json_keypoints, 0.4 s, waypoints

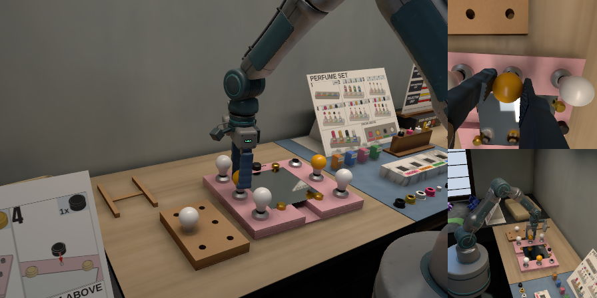R 550 171 76, 0 0 -100, 98 -20 0, 43. Base. Camera -195 572 514, 83 -40 -39, -42 -91 4
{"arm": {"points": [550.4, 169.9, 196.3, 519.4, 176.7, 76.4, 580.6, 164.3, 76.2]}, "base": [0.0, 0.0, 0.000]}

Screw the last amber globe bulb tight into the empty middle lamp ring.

{"arm": {"points": [544.2, 158.4, 196.7, 526.5, 178.6, 76.8, 561.3, 138.8, 76.6]}, "base": [-0.1, -0.1, 0.000]}
